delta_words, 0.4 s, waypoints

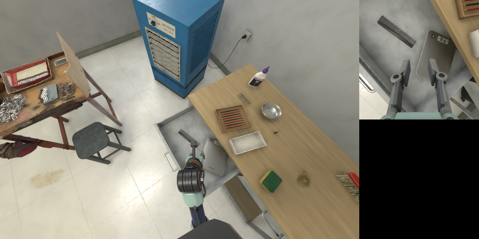R 95 650 59, 26 85 45, 96 -27 -4, 34. Base. Camera 868, 0 93 36, 100 0 0

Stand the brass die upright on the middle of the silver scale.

R right 149 up 15 away 36 tipaway 4 cw 11 tipleft 7 B500500500
